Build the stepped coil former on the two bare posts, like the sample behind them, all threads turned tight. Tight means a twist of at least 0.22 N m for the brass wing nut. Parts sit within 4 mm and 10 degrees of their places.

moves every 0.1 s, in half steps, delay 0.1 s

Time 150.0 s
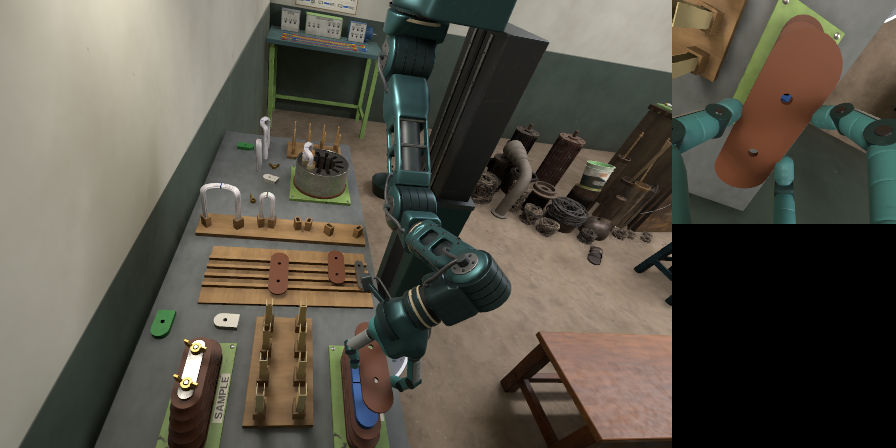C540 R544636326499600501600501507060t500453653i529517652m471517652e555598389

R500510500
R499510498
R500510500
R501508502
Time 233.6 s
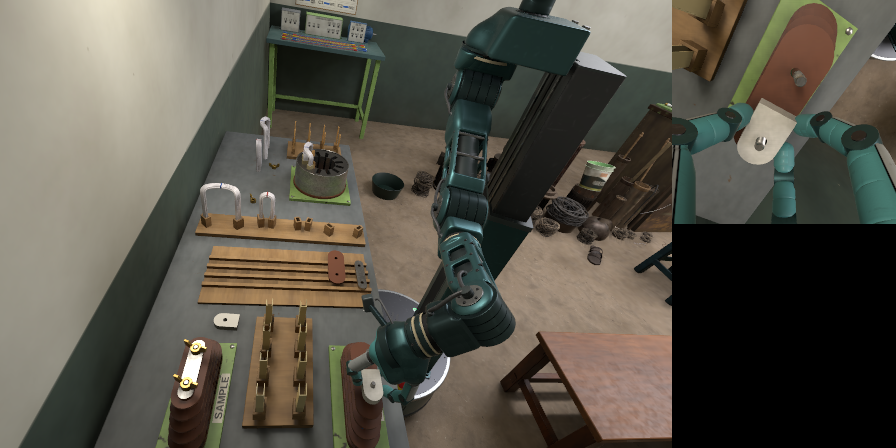C540 R544642321495600507600504508032t500462653i515509653m484509653e578591383

hold
hold
hold
R500504500
R499510498
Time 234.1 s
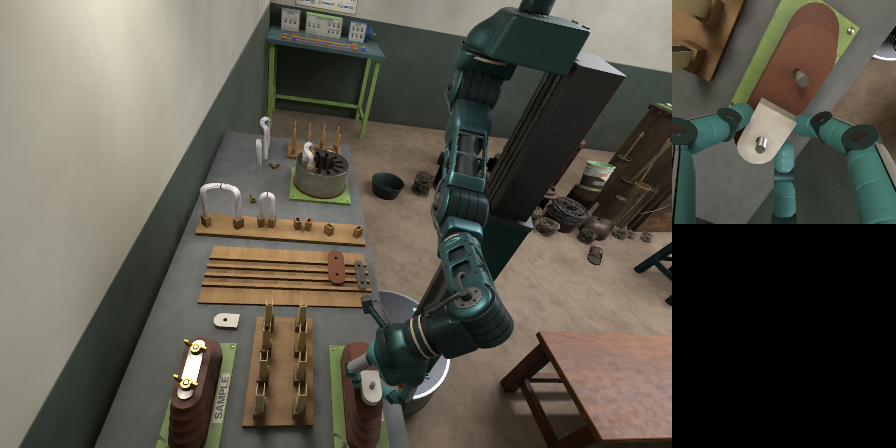C540 R544643321495600507600504508032t500462653i515509653m484509653e578591383

R499512498
R499510498500502500500
hold
hold
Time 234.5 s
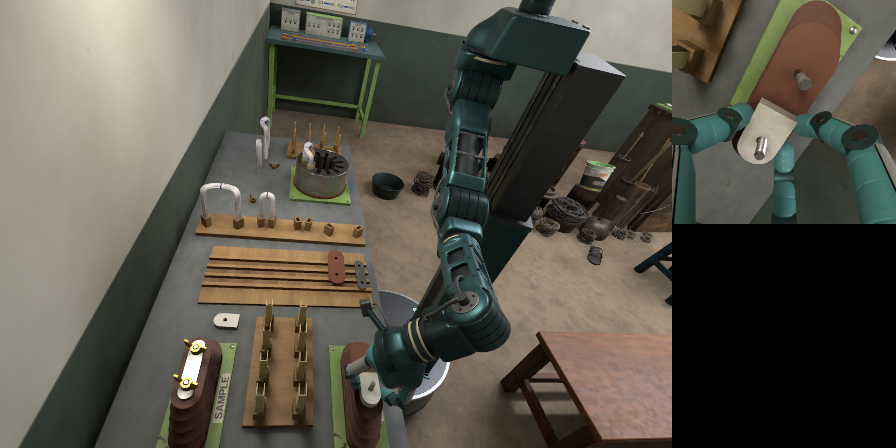C540 R544645321495600507600504508032t500462653i515509653m484509653e578590383

hold
Rt500492501i503501500m497501500
Rt500491501
R500500500t500490501
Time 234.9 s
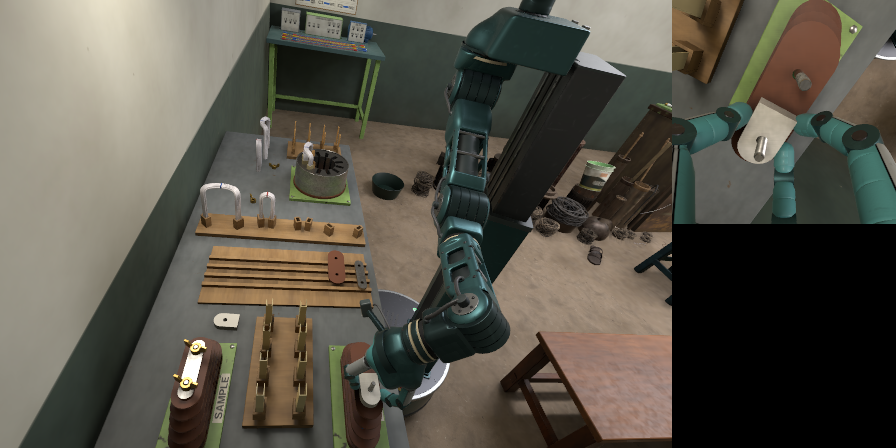C540 R544645321495600507600504508039t500456654i517510653m483510653e578590383

Rt500493500i503501500m497502500
Rt500495499i503502500m498501500
hold
Rt500499499
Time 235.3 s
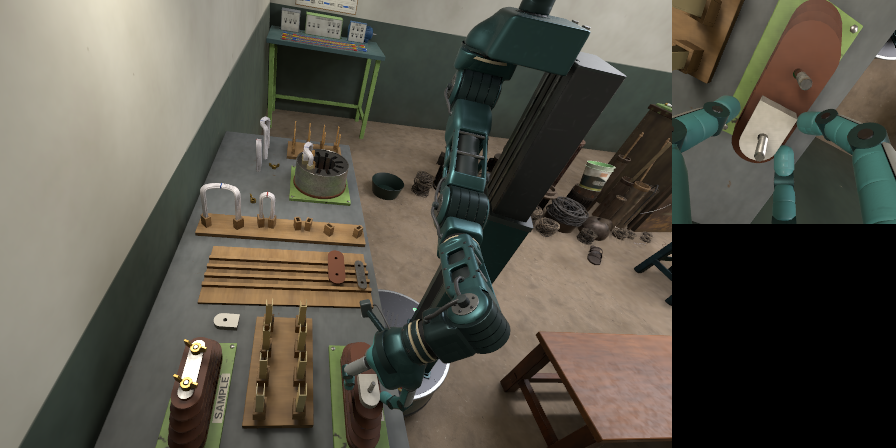C540 R544645321495600507600504508048t500449653i520512653m480511653e578590383

Rt500500499
hold
Rt500501500
Rt500501500
hold
R500496500
R500480500
R500460500
R500438500495500498500
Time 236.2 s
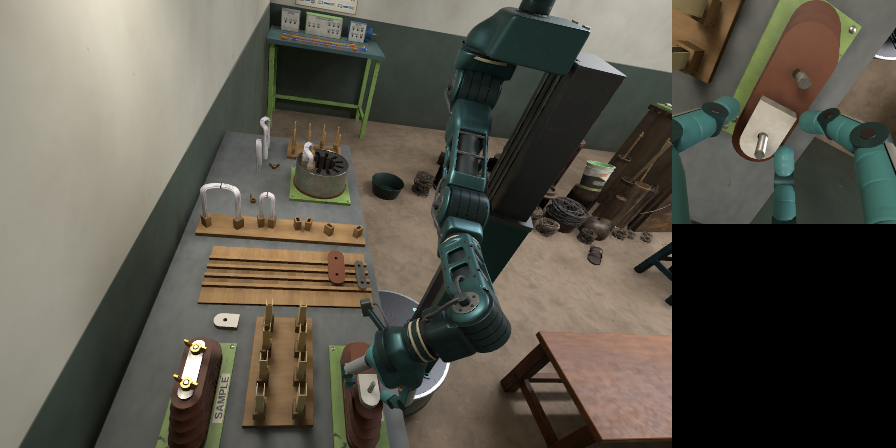C540 R544643321495600507600504508047t500450653i520512653m480511653e578590382

R501424502491500495500
R499434503491500493500
R499454503491500495500
R500478500
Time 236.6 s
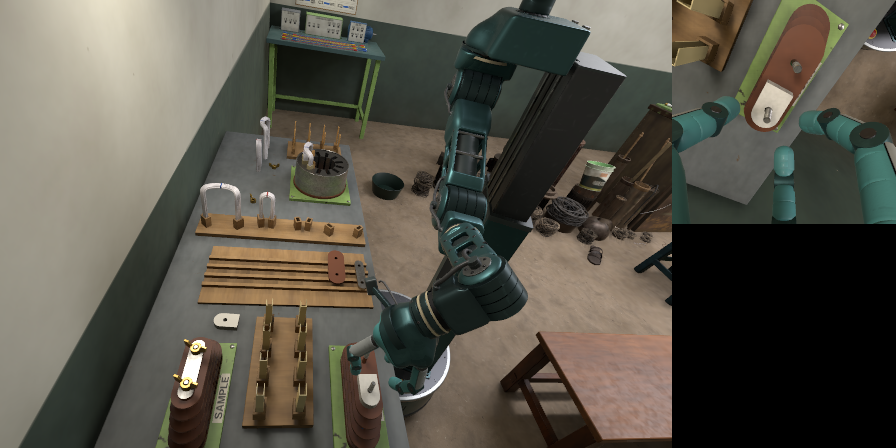C540 R544629321499600501600501507047t500450653i521512653m480511653e576591383

R500494500
hold
hold
B503500505
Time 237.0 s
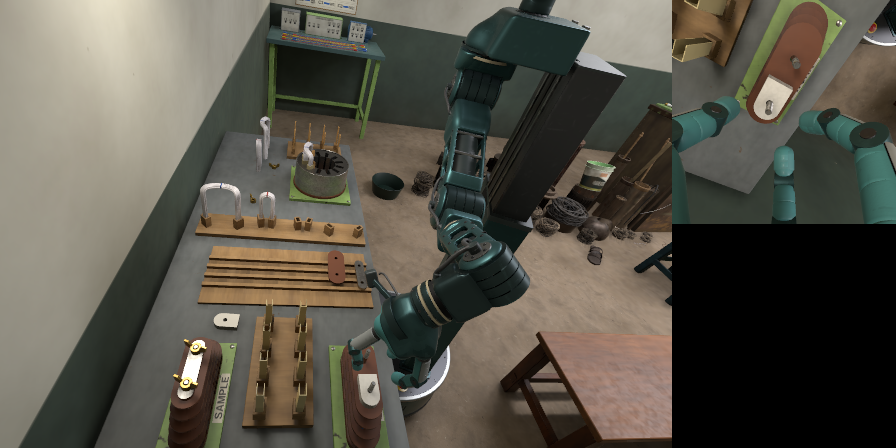C540 R544627321499600500600501507047t500450653i521512653m480511653e576591383

B510500519
R500500500 B519501538
B526501553
R497500499499498498500 B529502558
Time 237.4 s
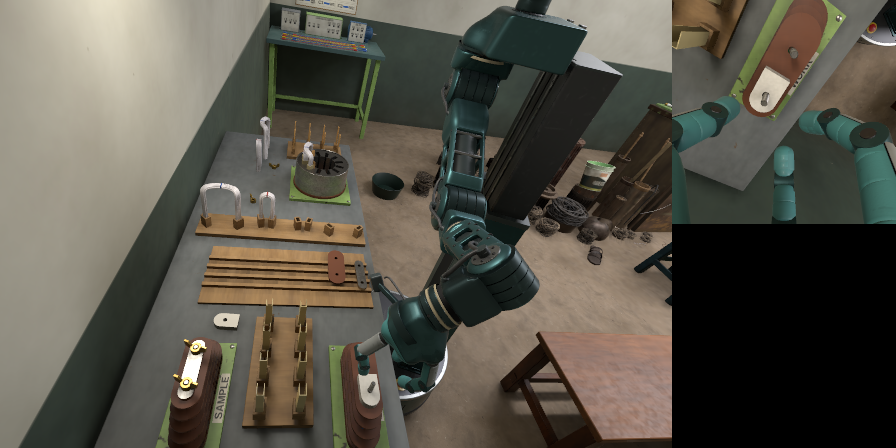C540 R549627318499600500599501515047t500450653i521512653m480511653e576590382

B527501553
R502500499 B520501539
B510500519
R504500500
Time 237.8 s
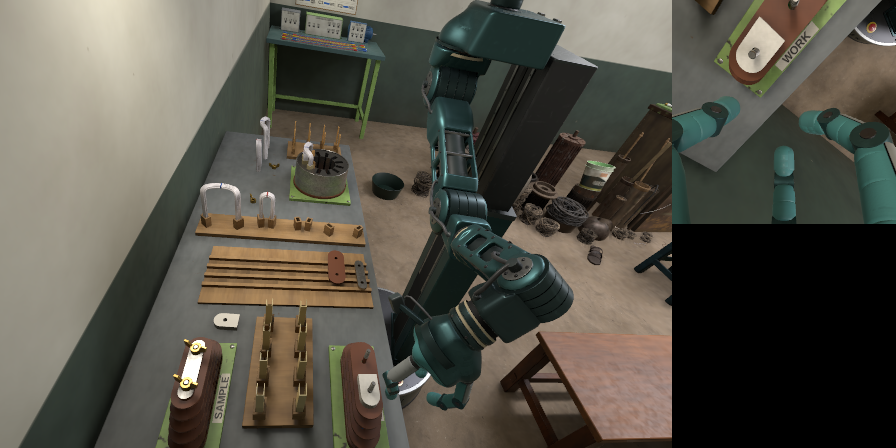C540 R558627312500600500596500529048t500450653i521512653m480511653e576591380

R503500501
hold
hold
R496500501
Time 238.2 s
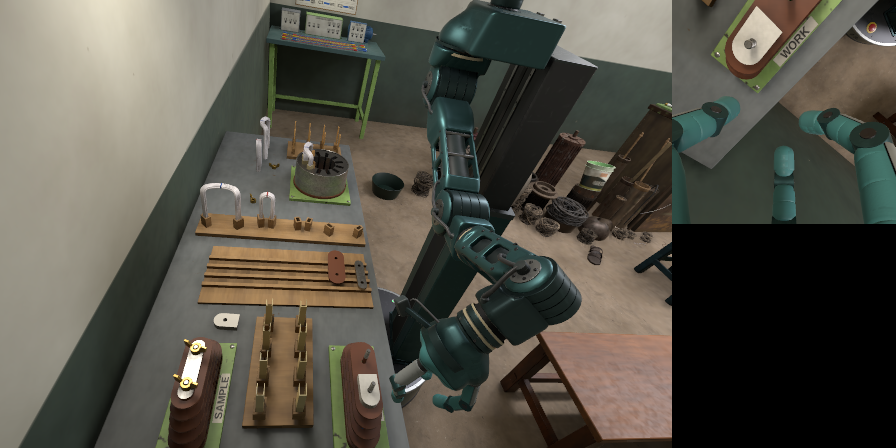C540 R558627312500600500596500529048t500450653i521512653m480511653e576591380

hold
hold
hold
R486502501497514497500
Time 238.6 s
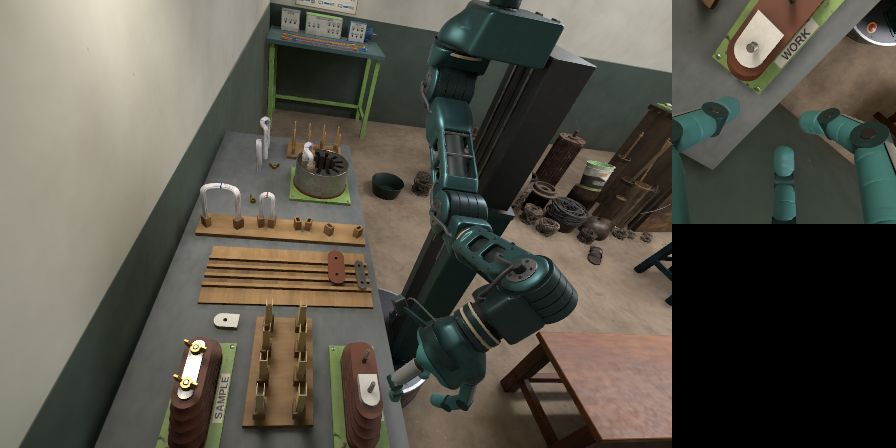C540 R558627313500600500596500529048t500450653i521512653m480511653e576591380

R468504502493532494500
R449506503493548492500
R441506502490560491500
R435506504489564489500
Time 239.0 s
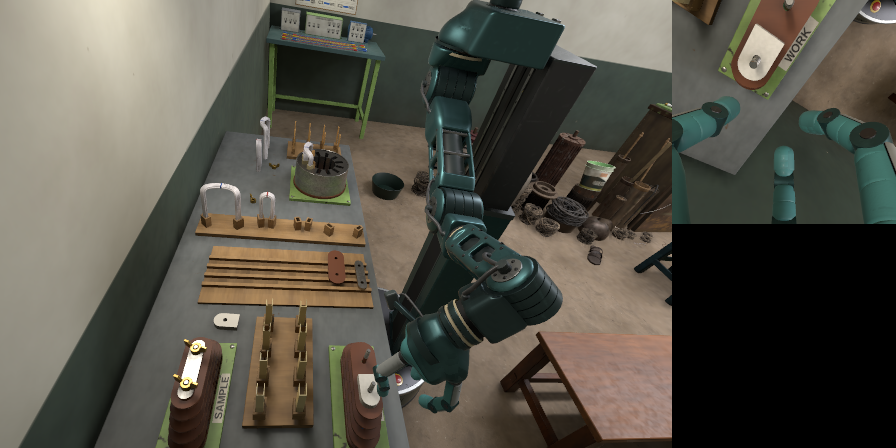C540 R550628313504600495600496503048t500450653i520512653m480511653e570588379

R435506504487566490500
R435506504487566490500
R436508506487564490500
R436506508487564490500
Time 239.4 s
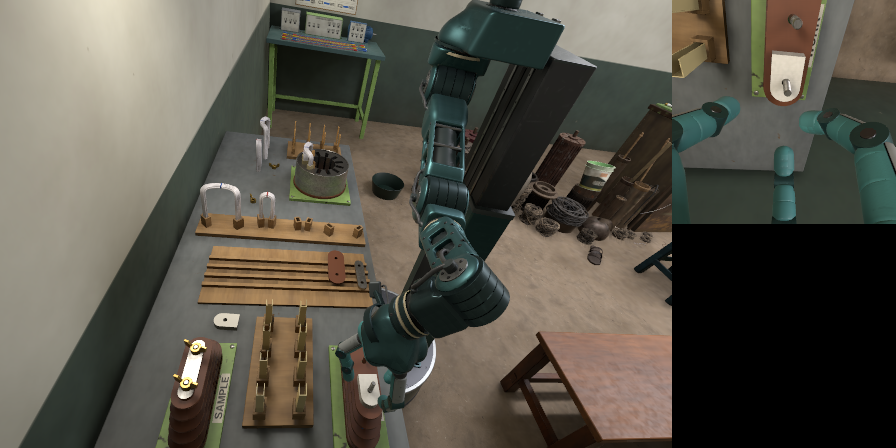C540 R537630313506598483589487456048t500450653i521512653m480511653e560583379

R438506507487566490500
R439506509489566489500
R440506511487564490500
R441506513487564490500
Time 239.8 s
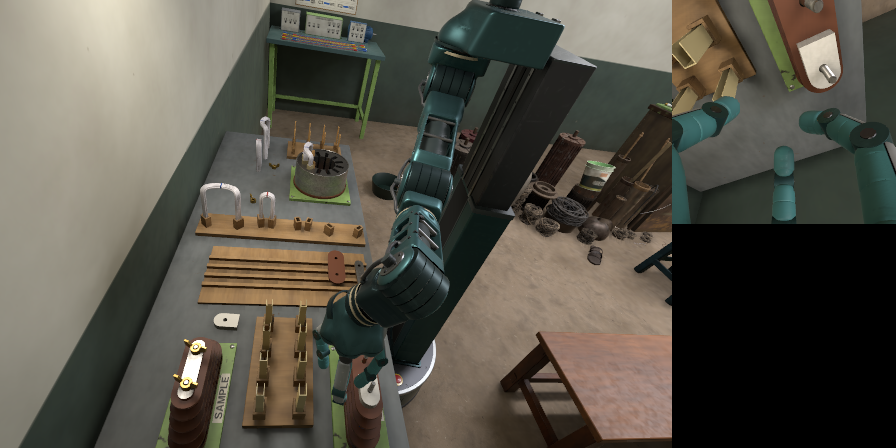C540 R523631314503596472557475422048t500450653i521512653m480511653e551577380

R443506514487564490500
R444504516487566490500
R445504518489566489500
R445502518489566489500
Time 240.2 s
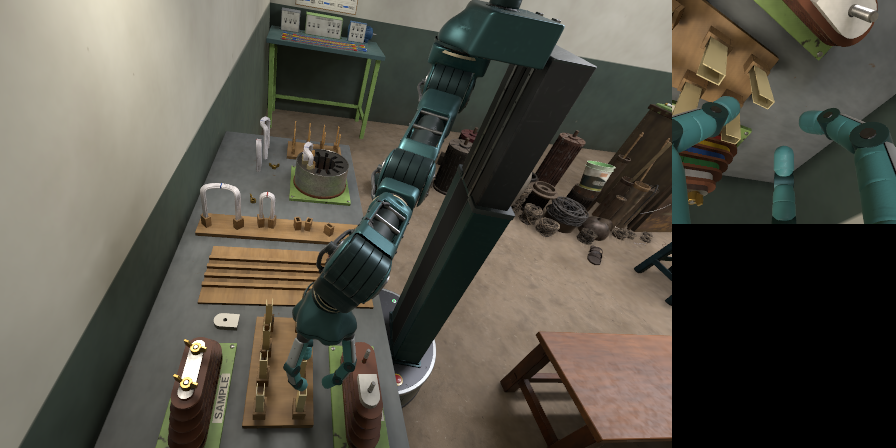C540 R510633317494593464512464407048t500450653i521512653m480511653e542573382

R448502521489566489500
R451502524491566488500
R452500525493564488500
R453500527493564488500
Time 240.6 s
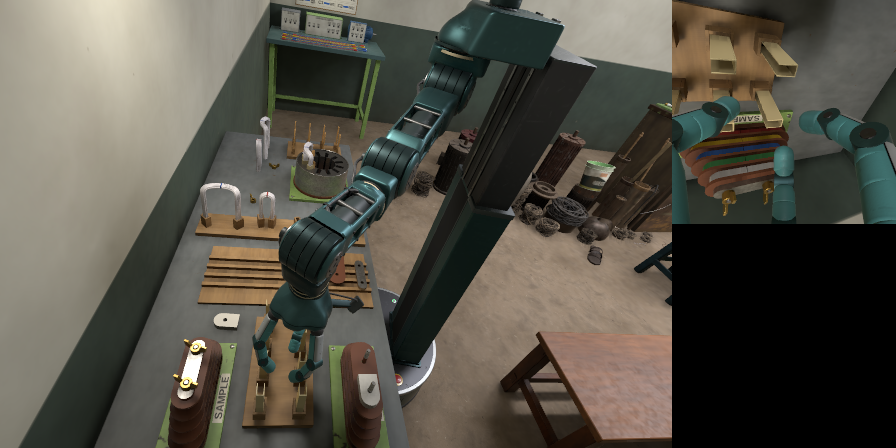C540 R499633322484591463465459416048t500450653i521512653m480511653e535571386

R455500528495566487500
R459500531497566486500
R459498533497566486500
R463502536497564486500
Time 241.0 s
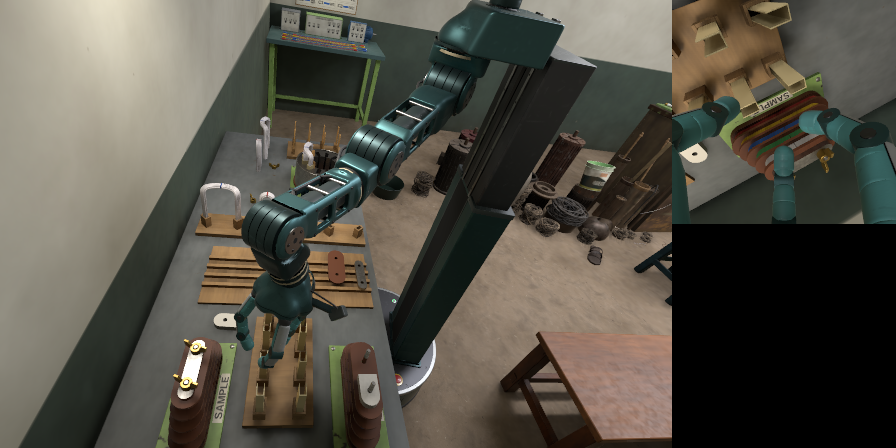C540 R490633328476592469426462444048t500450653i521512653m480511653e528571390

R463502538498564484500
R466502539498564484500
R467504541498566484500
R469510542499566486500
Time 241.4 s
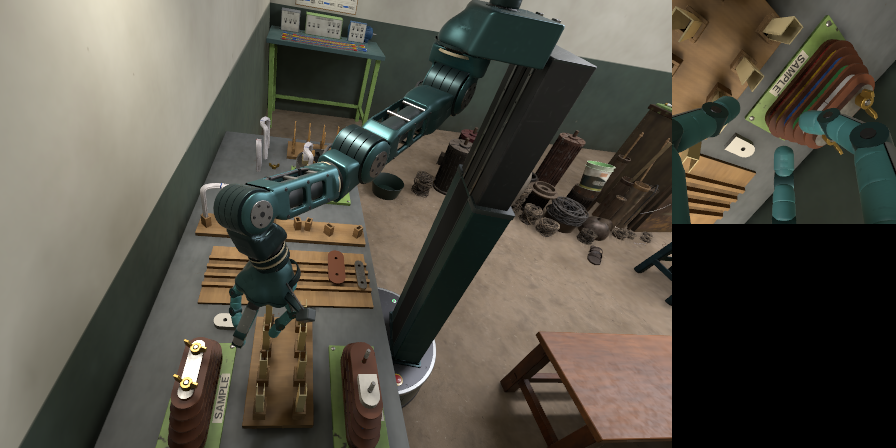C540 R482633336475595480405472487048t500450653i521512653m480511653e522576396

R469512542499566486500
R471516541498564484500
R473520541496564484500
R475526540497566486500
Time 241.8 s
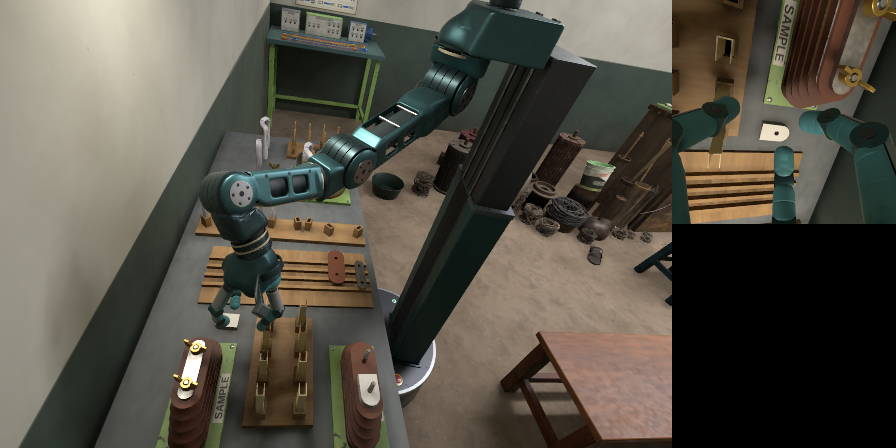C540 R476636345479597490407483534048t500450653i521512653m480511653e519584403

R478532541499566486500
R479536540499566486500
R482540542497566486500
R484542541497566488500
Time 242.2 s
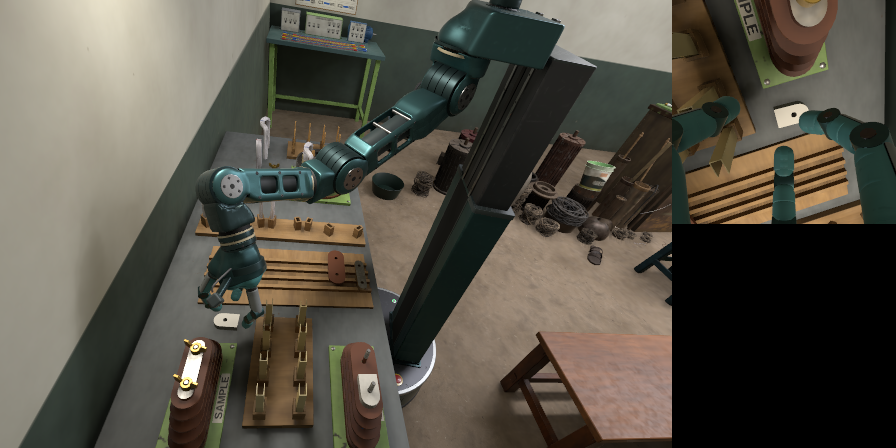C540 R471643354487599498433493574048t500450653i521512653m480511653e518595411

R486544540497564488500
R488546539497564488500
R489546539497564488500
R493538531498552490500
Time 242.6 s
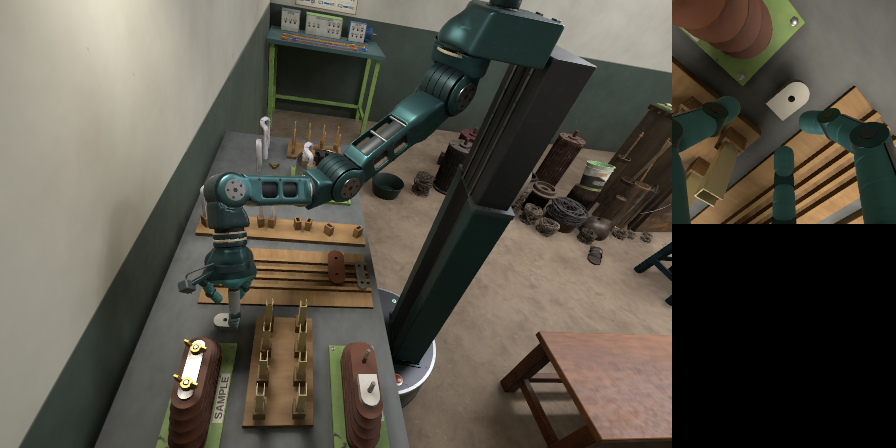C540 R468653363496600500475499597048t500450653i521512653m480511653e520605419

R494526522500534494500
R497512510499518498500
R501504502
hold
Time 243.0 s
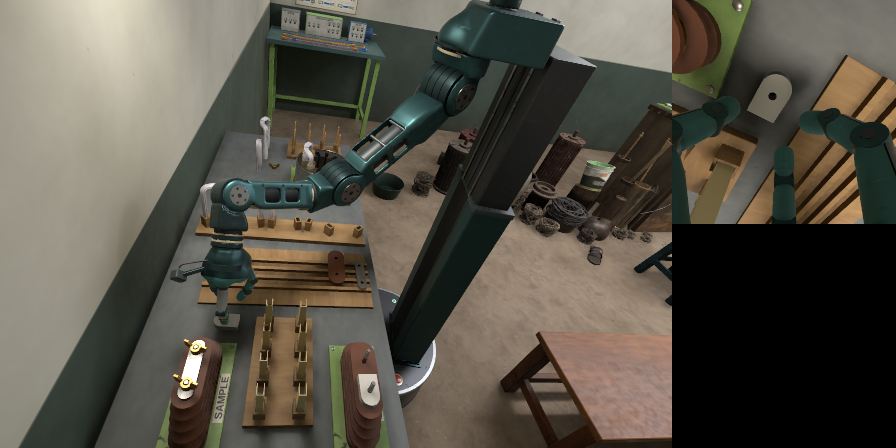C540 R467658367500600499498501600048t500450653i521512653m480511653e522608421

R500500500
Ri497498501m504498500
Ri497498501
Ri497498500
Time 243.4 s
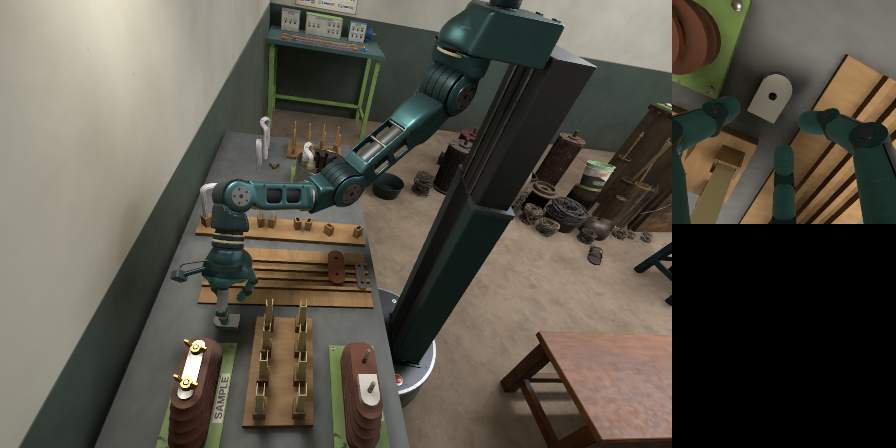C540 R467658367500600500497500600044t500450653i519511654m483510653e522608421

Ri497498499
hold
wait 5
R498528501502500499500
R496554501
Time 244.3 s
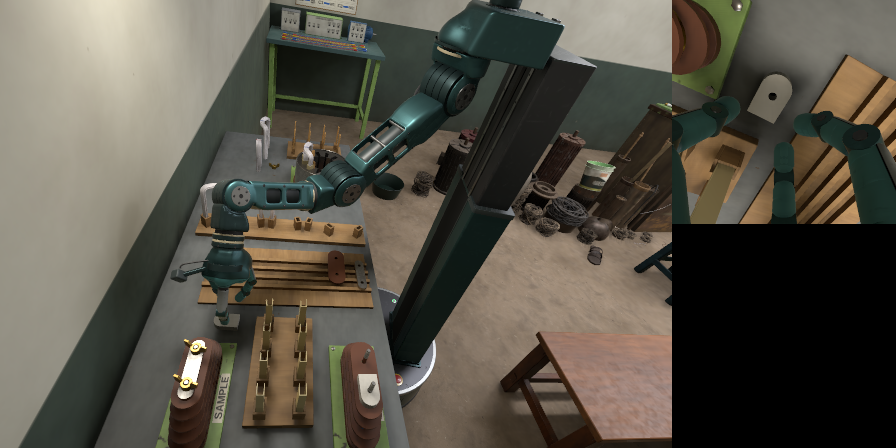C540 R467658367500600500497500600041t500450653i516509653m484509653e521608421

R498554501
R500536500
R500524500
R500518500
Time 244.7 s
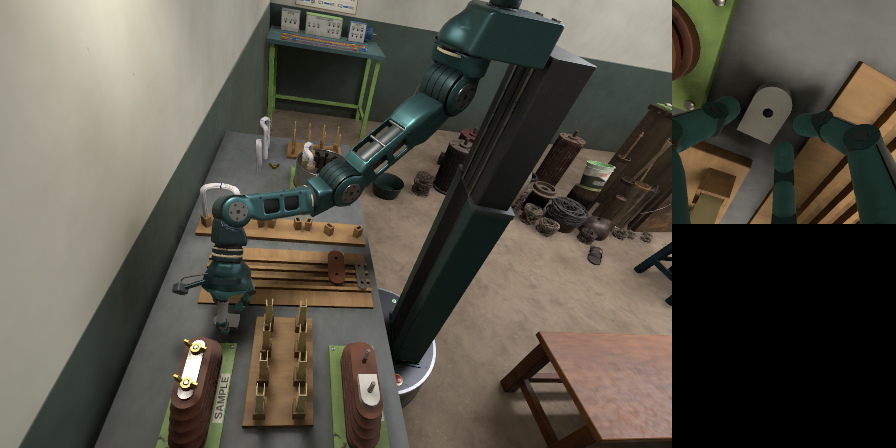C540 R467668367500600501497499600041t500450653i516509653m484509653e521608421

R500510500
hold
hold
hold
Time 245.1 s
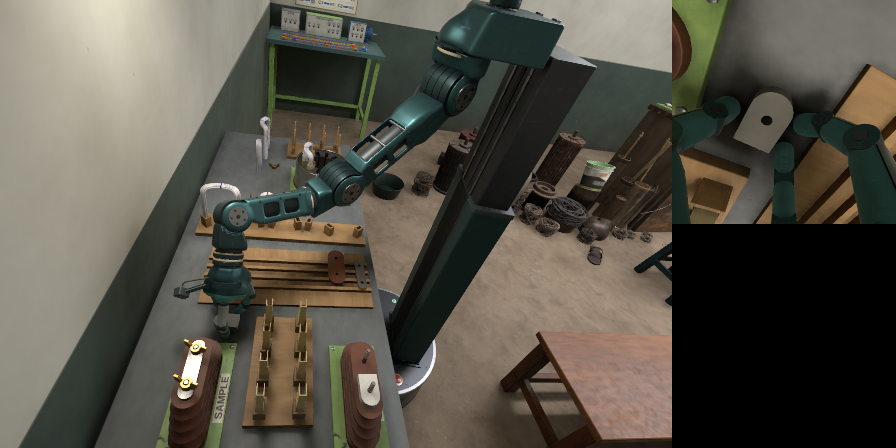C540 R467670367500600500497500600041t500450653i516509653m484509653e521608421

Rt500507500
hold
Rt500507500
Rt500507500
Rt500506500
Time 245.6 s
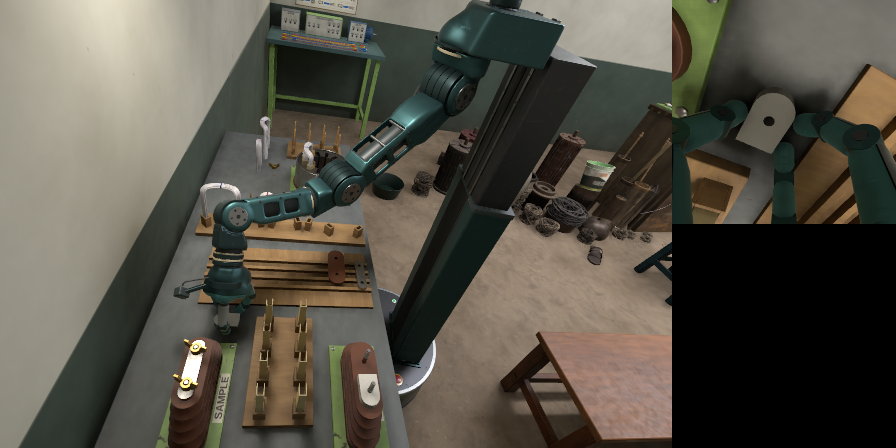C540 R467670367500600500497500600036t500459653i516509653m484509653e521608421

Rt500506500
Rt500507500m501499499
Ri499499499
Rt500506499i498499499
Rm502499499
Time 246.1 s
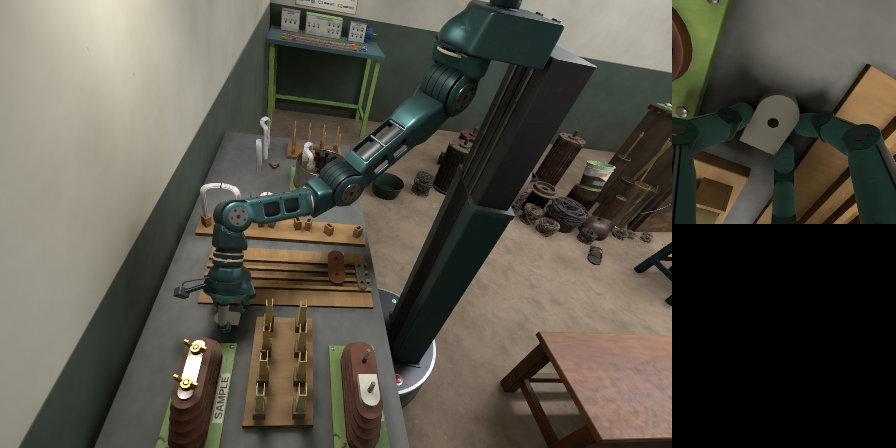C540 R467670367500600500497500600033t500462654i516509653m484509653e521608421

Ri497498499
Rm503498498
R500498500
R500482500
R500462500
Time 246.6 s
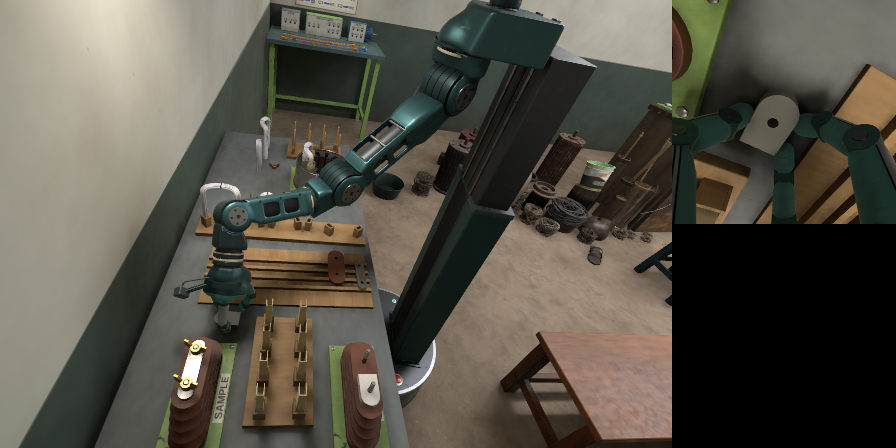C540 R467670367500600500497500600033t500462654i516509653m484509652e521608421

R500442500
R500430500
R500438500
R500458500
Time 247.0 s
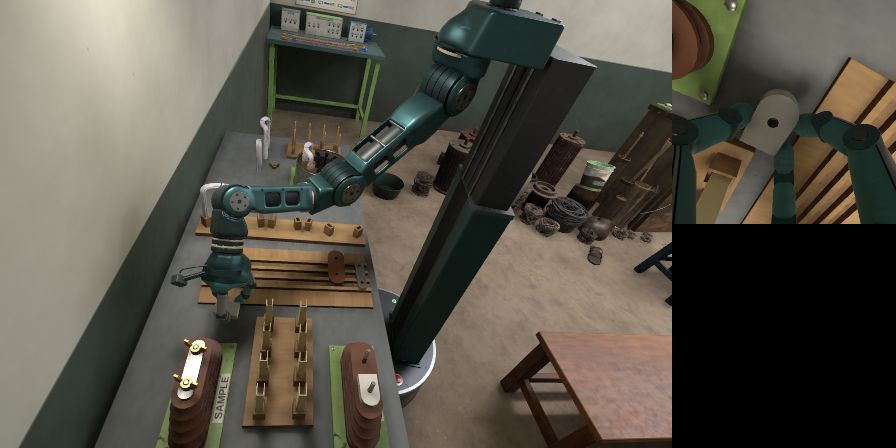C540 R467657367500600500497500600033t500462654i516509653m484509652e521607421

R500480500
hold
hold
hold
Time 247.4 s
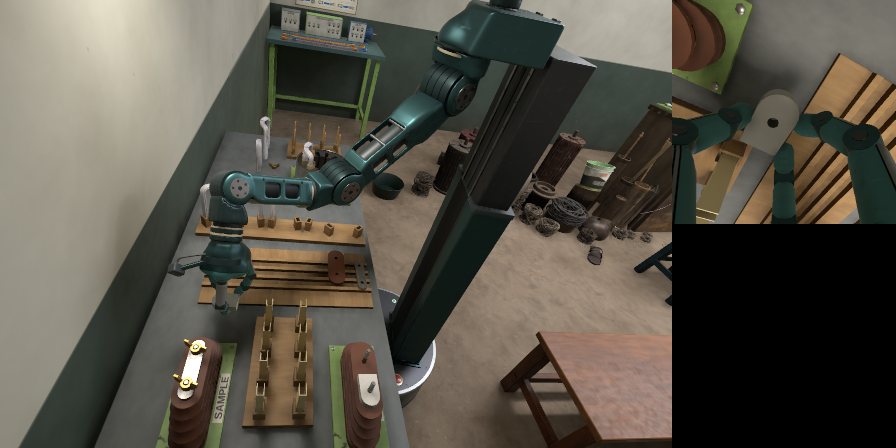C540 R467653367500600500497500600033t500462654i516509653m484509652e521607420

R500496500
R500484500e500484500
R500468500e500466500
R500454500e500456500
R501446502e497454499
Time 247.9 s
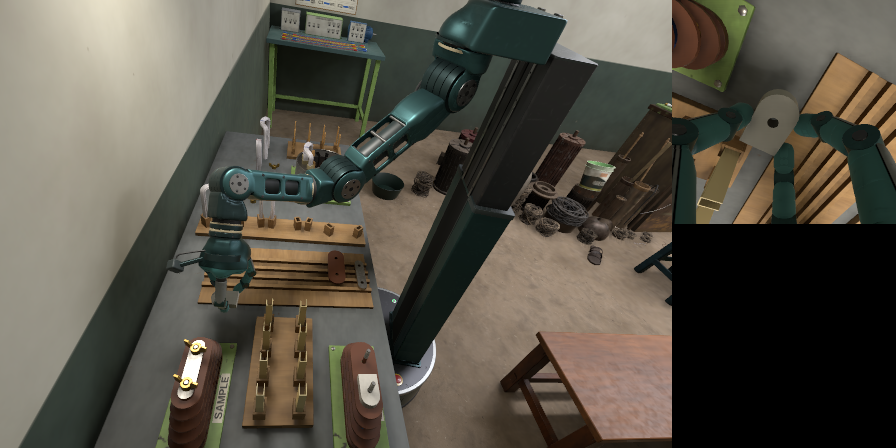C540 R467649367500600500497500600033t500462654i516509653m484509652e520601420

R500448500e497454499
R500454500e500456500
R500458500e500458500
R500460500e500458500
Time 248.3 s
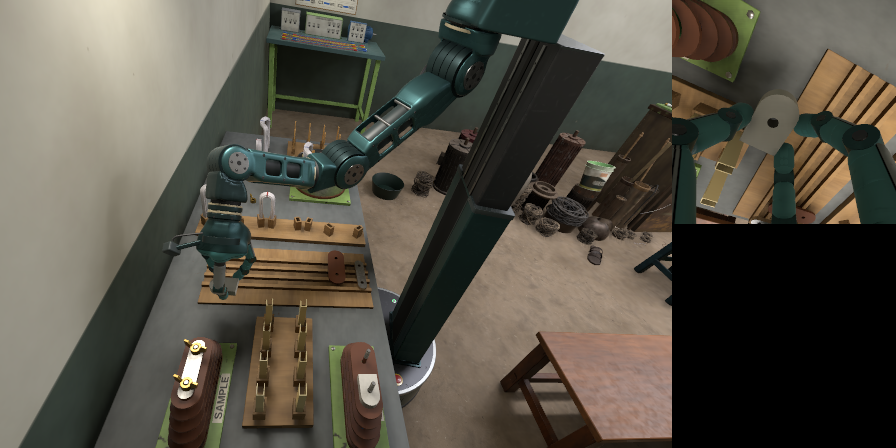C540 R467638367500600500497500600033t500462654i516509653m484509652e520591420

R500460500e500458500
R500462500e500458500
R500472500e501462502
R501488502
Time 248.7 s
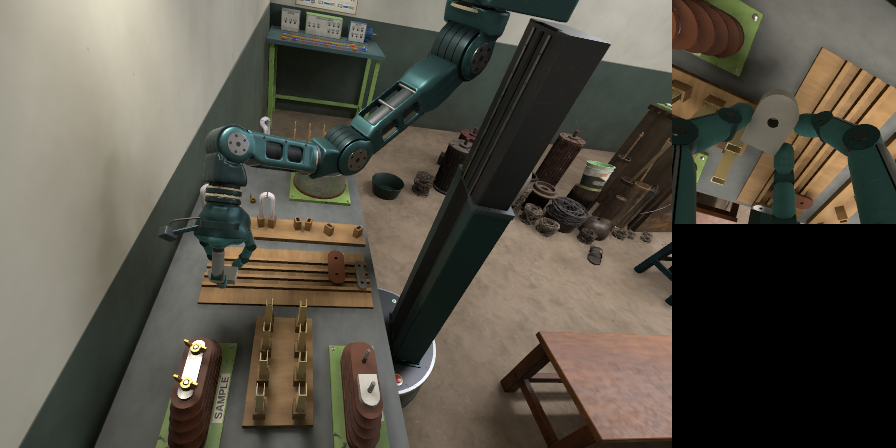C540 R467629367500600500497500600033t500462654i516509653m484509652e520583420

hold
R500500500
hold
hold
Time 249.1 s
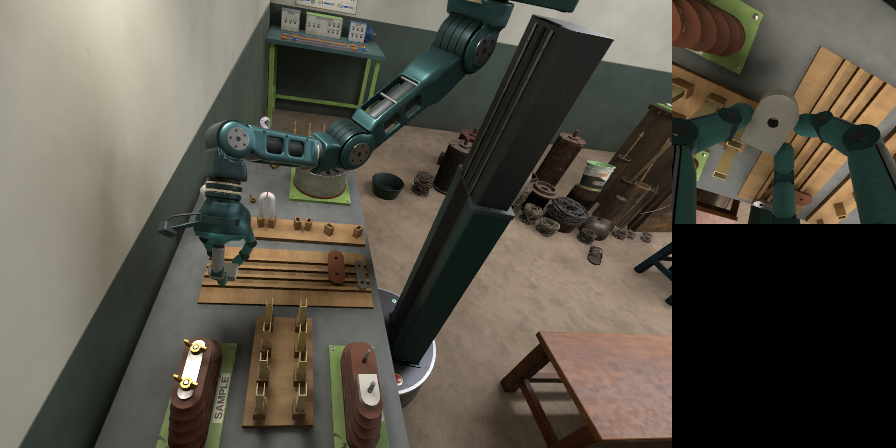C540 R467629367500600500497500600033t500462654i516509653m484509652e521582420

R506500493501484502500
R515502488501466504500
R522504479503450507500
R526508474503440507500
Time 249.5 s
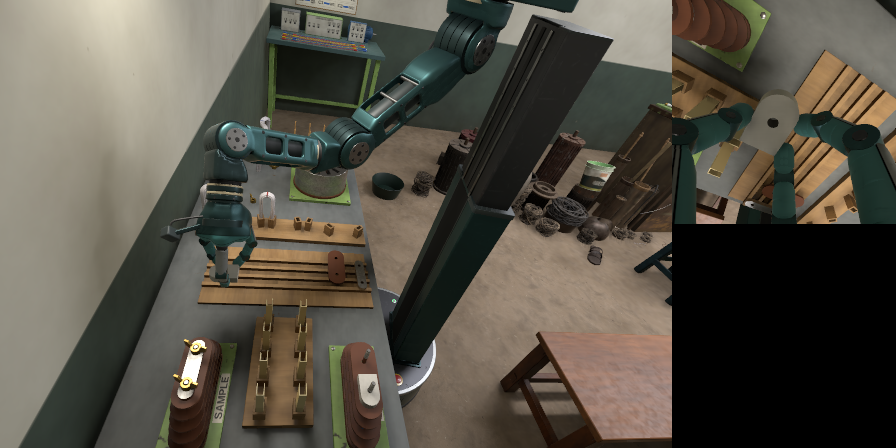C540 R469629365498600501481498598033t500462654i516509653m484509652e520580418

R529508471503434507500
R529506471501432508500
R530506473502434510500
R530506473504434509500
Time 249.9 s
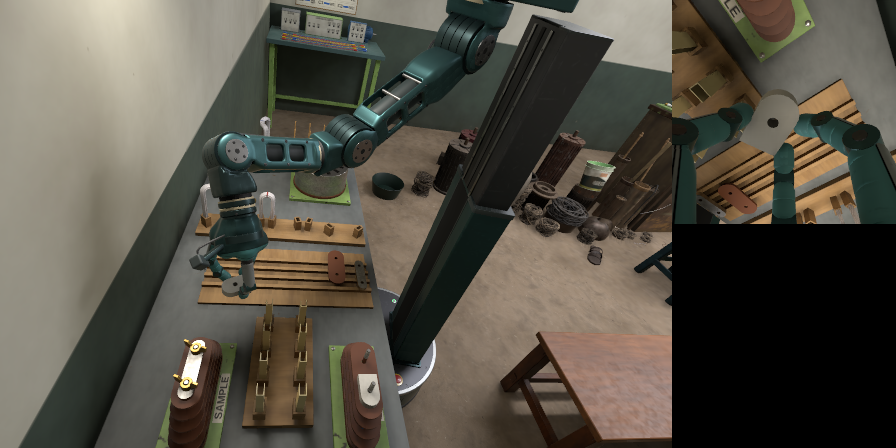C540 R475631359491600500437494578033t500462654i516509653m484509652e521576413

R530508473503432507500
R530506473501434508500
R531506475501434508500
R531504475501434508500
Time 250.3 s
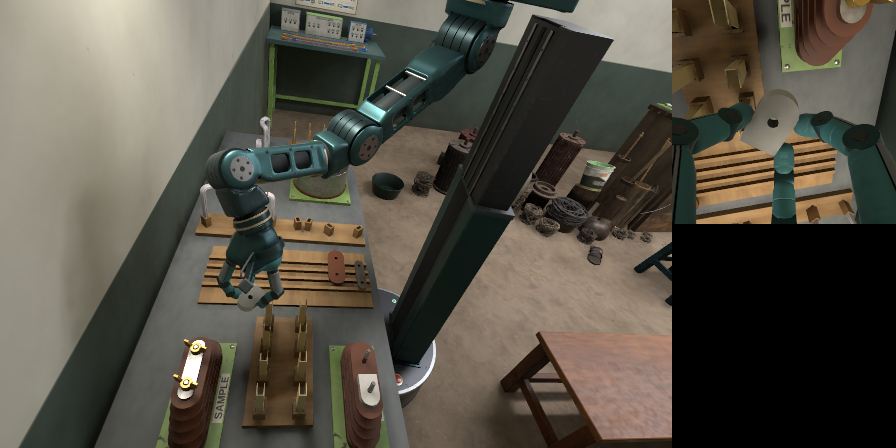C540 R481633353485599496409488539033t500462654i516509653m484509652e523571406

R533504474503434507500
R533504474504432509500
R532504477501432508500
R532504477501434508500
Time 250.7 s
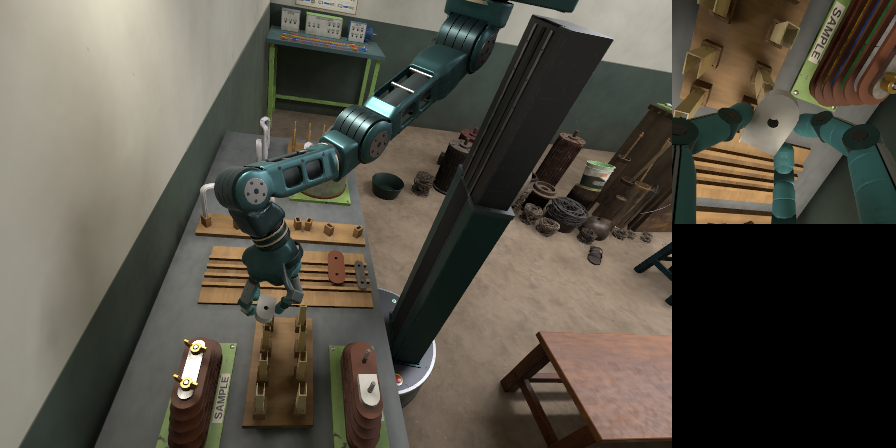C540 R488634347482598489402481490033t500462654i516509653m484509652e525566400

R532502477501434508500
R534502476503434507500
R534502478503432507500
R534500478503432507500
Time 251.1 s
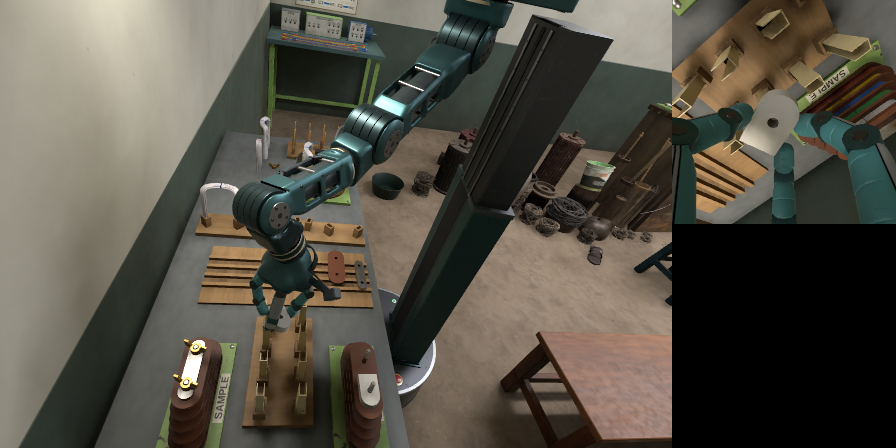C540 R495634342484597482420476444033t500462654i516509653m484509652e530562394

R535500480505434507500
R535498480505434507500
R536496482506434504500
R536496483506434504500
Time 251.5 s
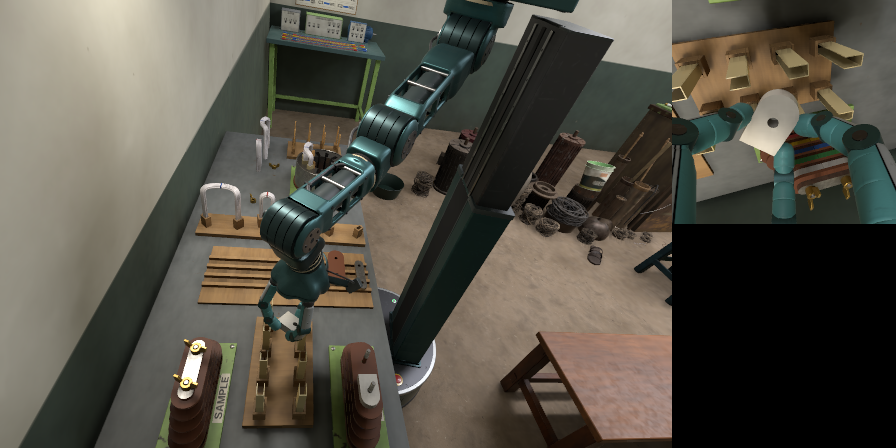C540 R503634338489597478458476412033t500462654i516509653m484509652e536560389

R538494483507434506500
R539496485509434505500
R541494484510434503500
R542494486510434503500
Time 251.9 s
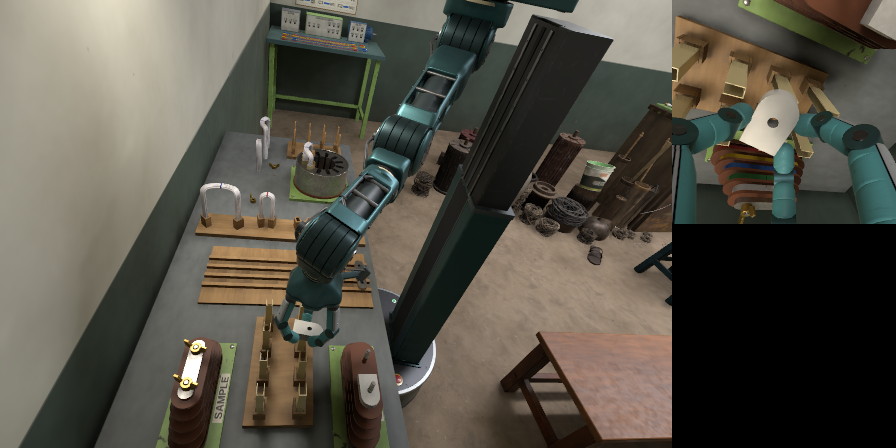C540 R511633334497598480506480402033t500462654i516509653m484509652e543563387

R542494488509434505500
R544494491509432505500
R546494492510432504500
R547496494510434504500
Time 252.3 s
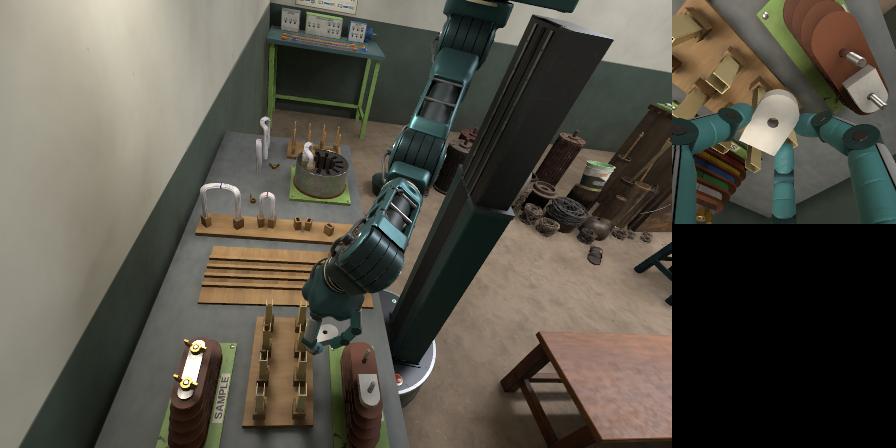C540 R520632332502599487553488416033t500462654i516509653m484509652e552571387

R549498494509434505500
R550498495509432505500
R551500497509432505500
R549504500509434505500
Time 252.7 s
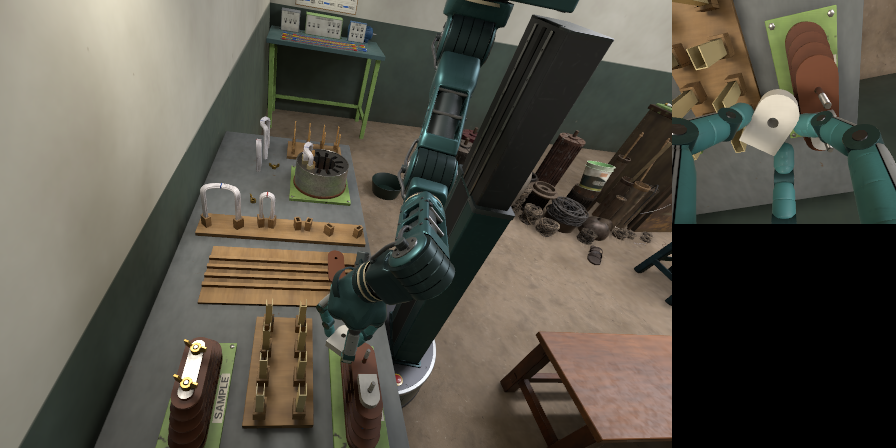C540 R531631331503600495587495451033t500462654i516509653m484509652e562580390

R549506500509434505500
R548508501509436505500
R539508500507448506500
R528506500503464503500
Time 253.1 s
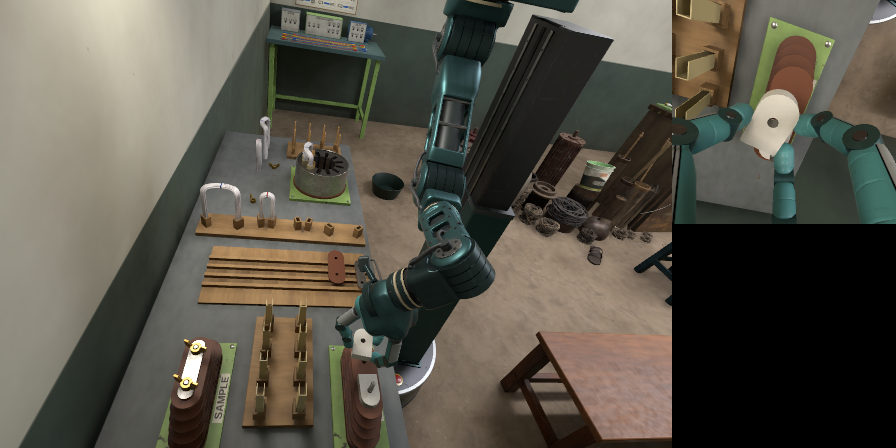C540 R541633331499600502600501496033t500462654i516509653m484509652e569587394

R513504501501482502500
hold
R500500500
R500500500499500498500
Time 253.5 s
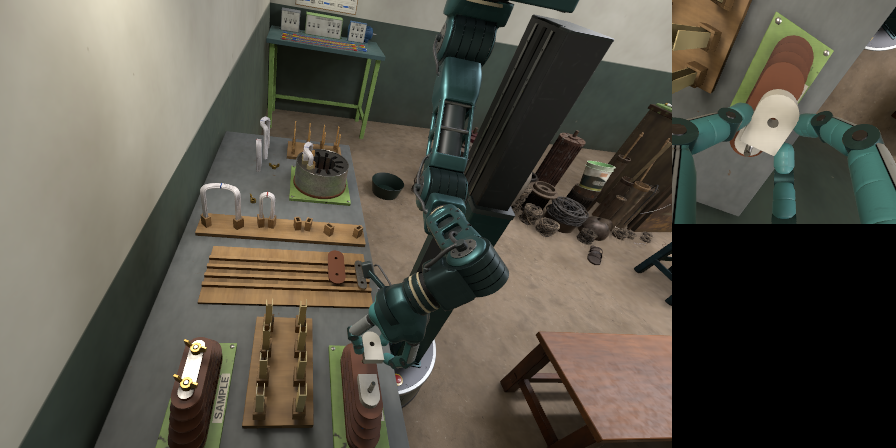C540 R543634331497600503600503508033t500462654i516509653m484509652e570589396

hold
hold
R498504501
R498510501501502502500
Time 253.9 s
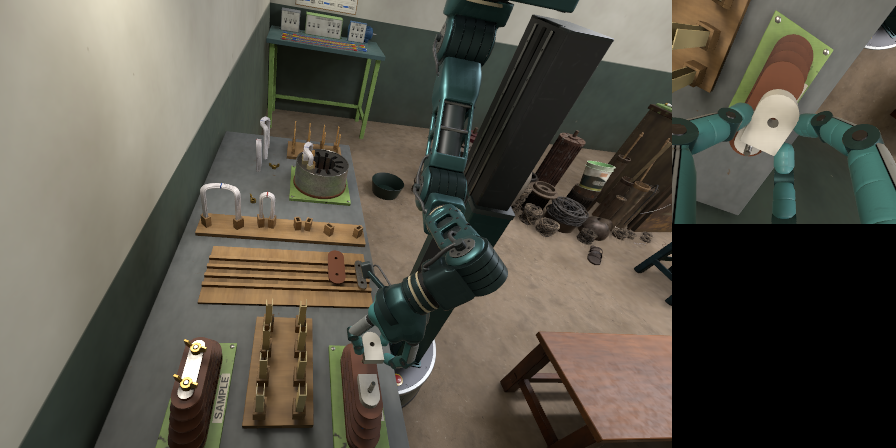C540 R543634331498600502600502508033t500462654i516509653m484509652e570589396

R500514500
R502512499
R500510500
R500510500
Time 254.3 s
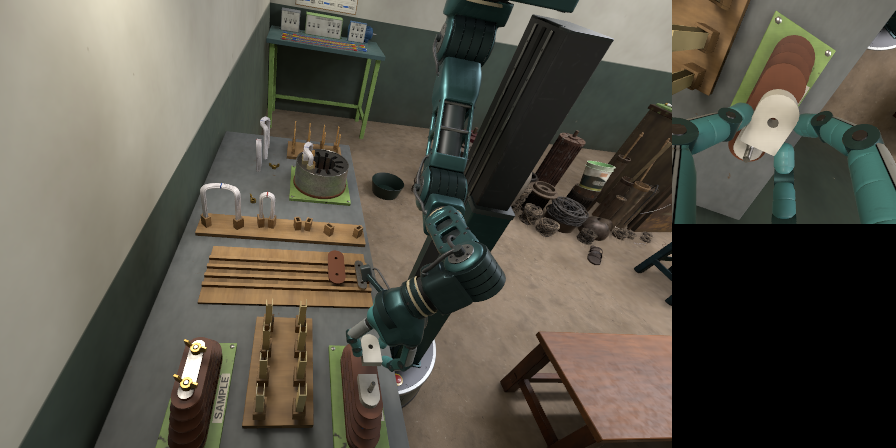C540 R543636331497600503600503508033t500462654i516509653m484509652e570589396

hold
hold
hold
R500508500
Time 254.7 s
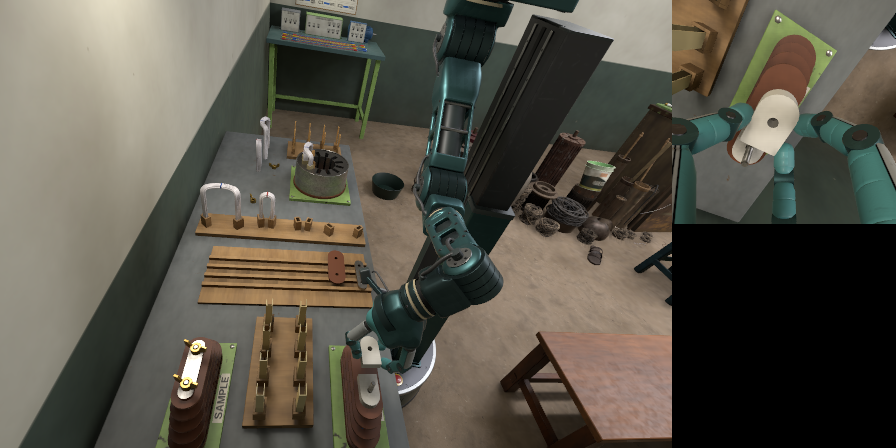C540 R543637331497600503600503507033t500462654i516509653m484509652e570589396

R500518500
R501522502
R500518500
R500514500
